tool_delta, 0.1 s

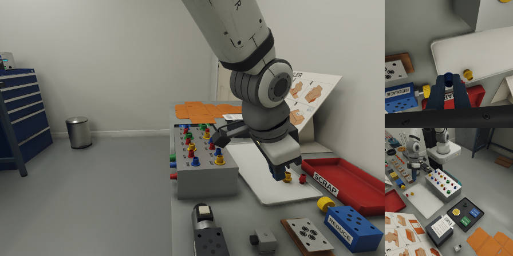R 185 229 361, 37 88 29, -18 -24 95, 12. Base. Camera 1114, 0 34 94, 100 -1 0

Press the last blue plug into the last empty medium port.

R535516477491483499489
